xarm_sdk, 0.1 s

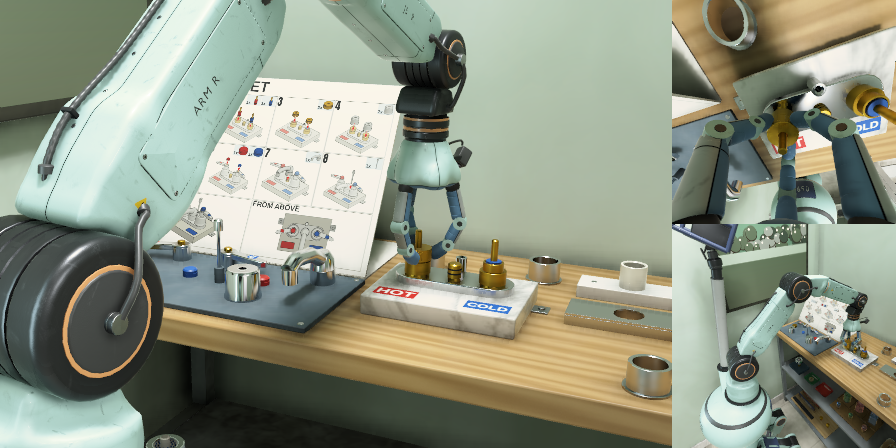R 550 -9 63, -1 0 -100, -63 -77 1, 27, tips 0 -22 145, 19 6 145, -17 17 146. Base. Camera -411 -476 387, 82 51 -26, 53 -85 1
arm.set_servo_cartesian([549.7, -9.5, 62.8, 179.4, 0.4, -39.4])
arm.set_gripper_position(164)
arm.move_thumb(0.0, -21.8, 145.3)
arm.move_index(18.8, 5.6, 144.5)
arm.move_middle(-16.9, 16.8, 146.2)
base.move(0.0, 0.0, 0.0)

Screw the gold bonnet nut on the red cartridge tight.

arm.set_servo_cartesian([548.5, -7.3, 63.8, 179.5, 0.5, -43.9])
arm.set_gripper_position(77)
arm.move_thumb(1.0, 2.1, 132.4)
arm.move_index(-15.1, 5.1, 126.1)
arm.move_middle(6.9, -17.7, 122.2)
base.move(-0.2, 0.1, 0.0)
